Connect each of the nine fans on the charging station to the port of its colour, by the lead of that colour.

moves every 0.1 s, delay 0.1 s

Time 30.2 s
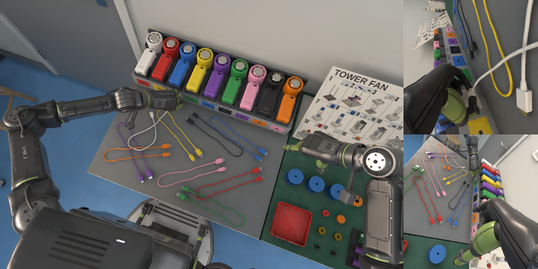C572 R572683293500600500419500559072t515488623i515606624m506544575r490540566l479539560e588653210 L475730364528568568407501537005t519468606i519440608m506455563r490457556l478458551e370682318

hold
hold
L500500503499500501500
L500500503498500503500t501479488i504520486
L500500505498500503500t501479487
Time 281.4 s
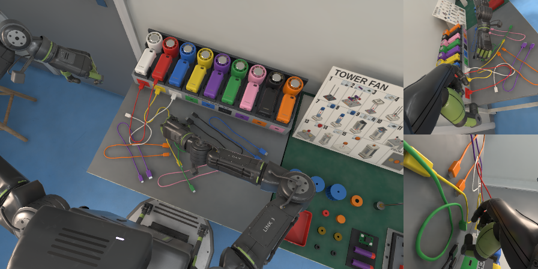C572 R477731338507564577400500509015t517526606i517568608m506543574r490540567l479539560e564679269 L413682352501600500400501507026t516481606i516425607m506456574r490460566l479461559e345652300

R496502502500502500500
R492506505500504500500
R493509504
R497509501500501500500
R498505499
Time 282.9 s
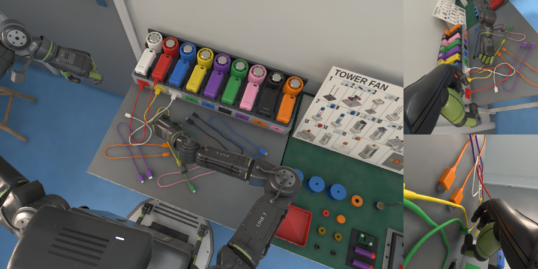C572 R470733340510564576401500513015t517526606i517568608m506543574r490540567l479539560e558683273 L413682352501600500400501507026t516481606i516425607m506456574r490460566l479461559e345652300

R510494493
R507497495
hold
R501499499
hold
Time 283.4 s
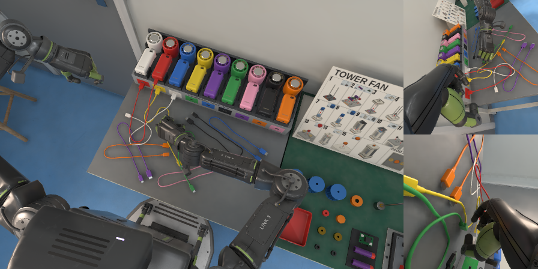C572 R473732338510564576401500513015t517526606i517568608m506543574r490540567l479539560e561682271 L413682352501600500400501507026t516481606i516425607m506456574r490460566l479461559e345652300

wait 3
R501499499
hold
hold
R506499501500497500500
R511499502500493500500
R512499503500492501500
R510500503500494501500
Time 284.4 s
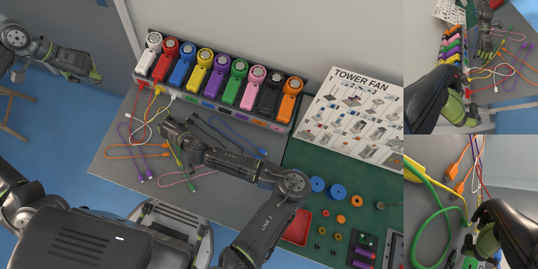C572 R476732339505564576400500506015t517526606i517568608m506543574r490540567l479539560e564678269 L413682352501600500400501507026t516481606i516425607m506456574r490460566l479461559e345652300

R506501501500496500500
R503502500
R501502499
R502501498
R504499499
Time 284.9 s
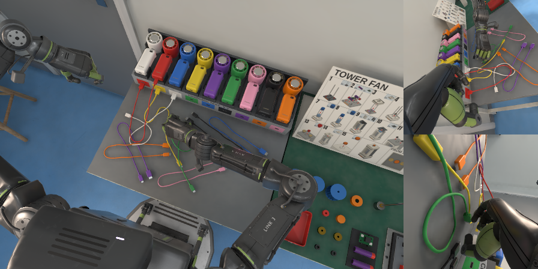C572 R478733340501564577400500501015t517526606i517568608m506543574r490540567l479539560e564676269 L413682352501600500400501507026t516481606i516425607m506456574r490460566l479461559e345652300

R505499499i500501500
R506499499
R506499499
R505500499
R505501499
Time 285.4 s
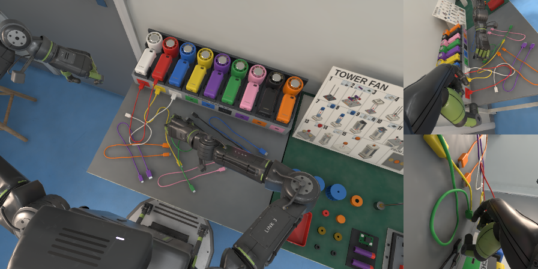C572 R480733340501564576400500501015t517526606i517569608m506543574r490540567l479539560e566675267 L413682352501600500400501507026t516481606i516425607m506456574r490460566l479461559e345652300

R504502499
hold
R501498499
R498496498i500499500
R487493496
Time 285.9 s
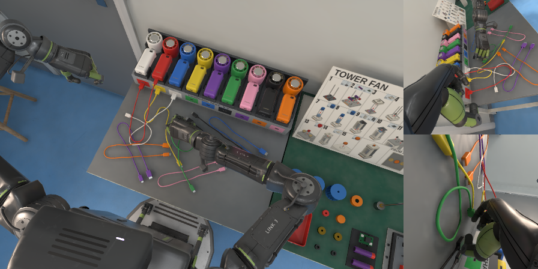C572 R482734340501564576400500501015t517526606i517569608m506543574r490540567l479539560e566675267 L413682352501600500400501507026t516481606i516425607m506456574r490460566l479461559e345652300

R477492494
R482495495
hold
hold
hold
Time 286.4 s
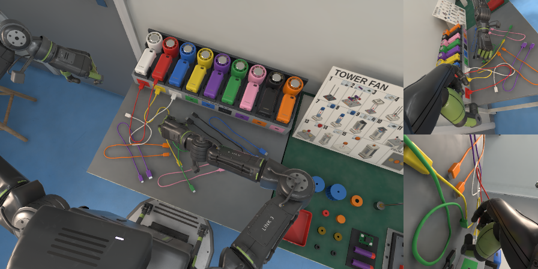C572 R474732338501564576400500501015t517526606i517568608m506543574r490540567l479539560e563677270 L413683352501600500400501507026t516481606i516425607m506456574r490460566l479461559e345652300

R495499499t500501500i500498499r500500499
R489499500500499499500t501505499i501495498m500500498r500500497l500500498
R487499501t501505500i501495500m500500501r500500499l501500500
R489499501m500500501r500500501
R493501500t500502501l500500501
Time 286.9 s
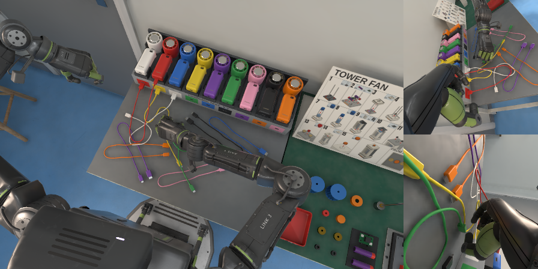C572 R470732339501565576400501500009t518530606i518564607m506543574r490540565l479539559e560677273 L413682352501600500400501507026t516481606i516425607m506456574r490460566l479461559e345652300

R498504499t500501499i500497499m500500499r500500499l500500499
Rt500501500i500499500m500501500r499500500l500500499
R502501499t500502499i500496499m500500499r500500499
R504500499t500500501i500501501m500500501r500500501l500500501
R506499499t500499501
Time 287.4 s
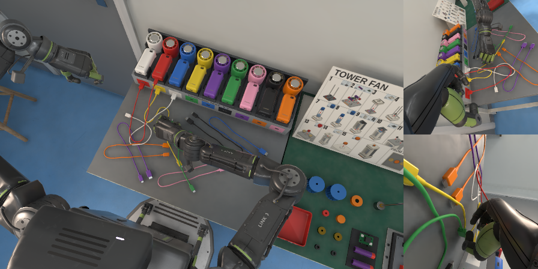C572 R469733339501564576400501500004t517533605i518561607m506544574r490540565l479539559e559679273 L413682352501600500400501507026t516481606i516425607m506456574r490460566l479461559e345652300

R507499499t500498502
R507500499t501498501
Rt501498501
R502500499
hold
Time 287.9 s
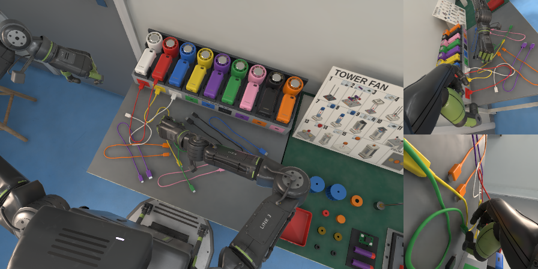C572 R472733339501564576400501500007t517531607i518563608m506543575r490540566l478539560e561678272 L413682352501600500400501507026t516481606i516425607m506456574r490460566l479461559e345652300

hold
R500499499
hold
R502500499
R503502499
